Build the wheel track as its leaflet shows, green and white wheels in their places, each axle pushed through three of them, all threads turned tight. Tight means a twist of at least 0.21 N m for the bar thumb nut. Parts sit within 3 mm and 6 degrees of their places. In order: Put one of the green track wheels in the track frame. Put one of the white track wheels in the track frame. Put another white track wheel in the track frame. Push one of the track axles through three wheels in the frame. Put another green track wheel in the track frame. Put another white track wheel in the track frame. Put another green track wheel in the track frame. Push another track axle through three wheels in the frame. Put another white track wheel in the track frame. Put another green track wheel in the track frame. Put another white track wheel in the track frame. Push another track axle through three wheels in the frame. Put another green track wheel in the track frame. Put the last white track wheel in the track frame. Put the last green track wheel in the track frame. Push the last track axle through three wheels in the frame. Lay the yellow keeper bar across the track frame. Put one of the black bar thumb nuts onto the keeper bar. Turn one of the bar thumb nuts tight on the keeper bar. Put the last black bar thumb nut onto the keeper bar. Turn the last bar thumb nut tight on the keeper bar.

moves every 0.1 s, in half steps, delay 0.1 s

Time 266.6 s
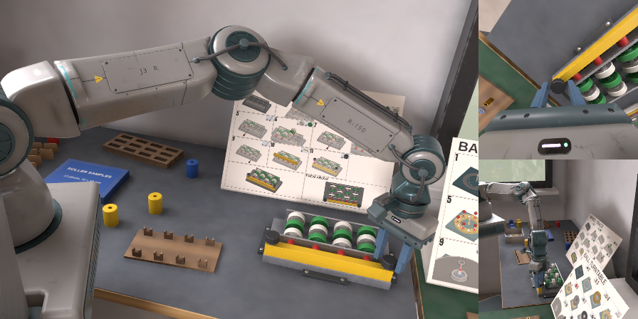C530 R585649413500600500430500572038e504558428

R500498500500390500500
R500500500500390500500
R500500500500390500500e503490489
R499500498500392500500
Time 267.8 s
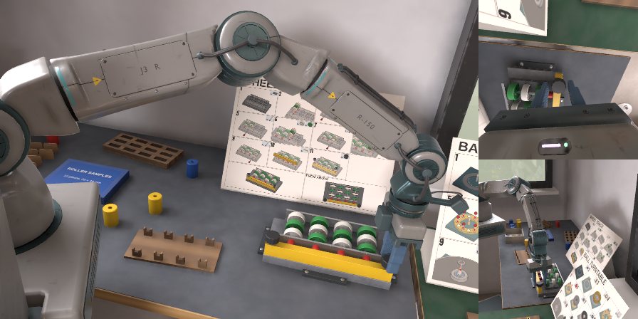C530 R585649413500600500504500400038e506550419

R500498500500392500500
R500498500499390498500
R500500500499390498500
R499500498500392500500
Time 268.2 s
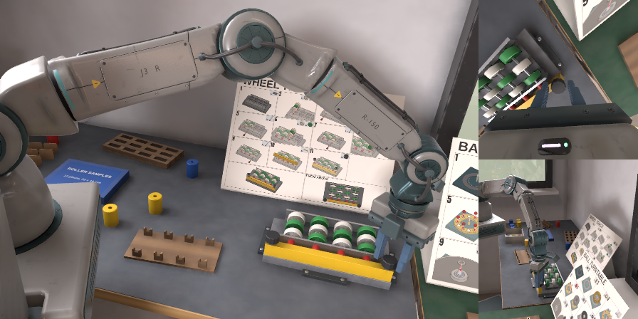C530 R585648413500600500575500434038e508547414

R500500500500392500500
R500500500500390500500e503494482
R498500501500390500500
R500498500500392500500
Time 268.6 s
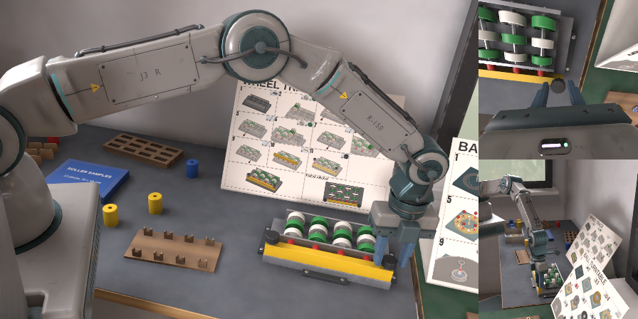C530 R585649413500600500600500508038e509546409

R500498500499392498500
R500500500499390498500
R500500500500390500500
R500500500500392500500
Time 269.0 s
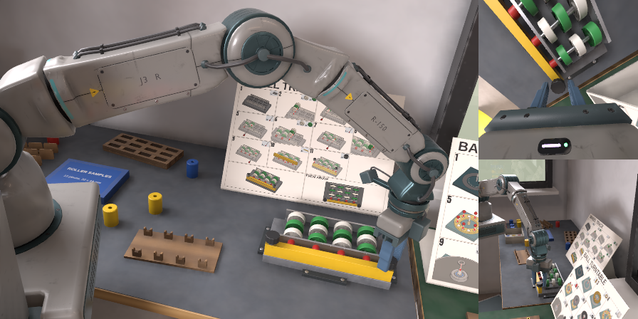C530 R585648413500600500564500577038e510545404

R499500498500400500500
R500498500500436500500
R500498500500476500500
R500500500
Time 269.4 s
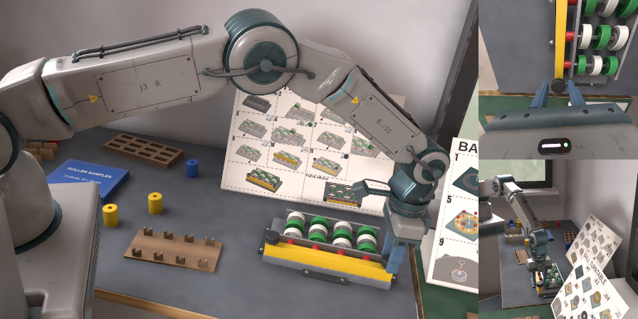C530 R585648413500600500511500599038e511544399

hold
R500500500500500500478
hold
hold
hold
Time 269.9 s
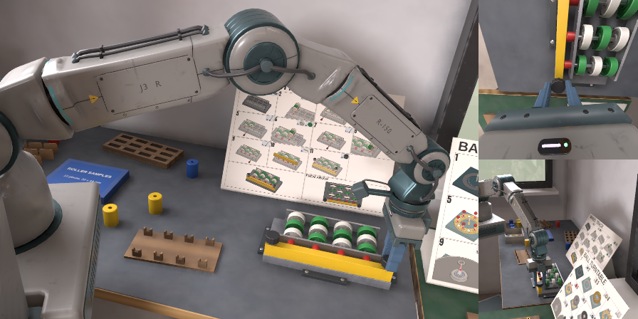C530 R585648413500600500510500599028e511544399

R500500500500508500500
R500500500500546500500
R500500500500586500500
R500500500500606500500
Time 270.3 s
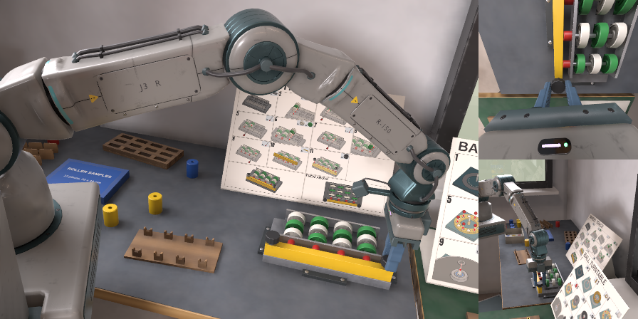C530 R585648413500600500523500597028e510545400

R500500500500610500500e492502533
R500500500500612500500
R500500500500612500500
R500500500500610500500
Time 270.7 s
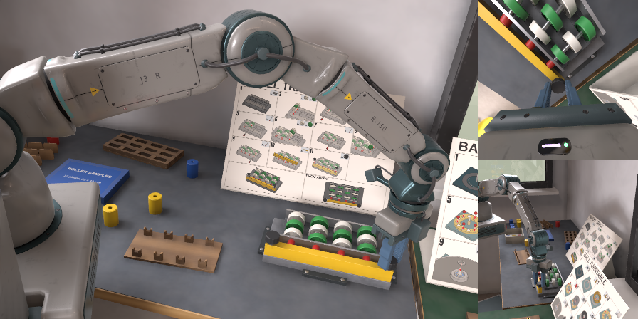C530 R585648413500600500586500551028e509545406

R500500500500610500500
R500500500500610500500
R500500500500610500500
R500500500500612500500
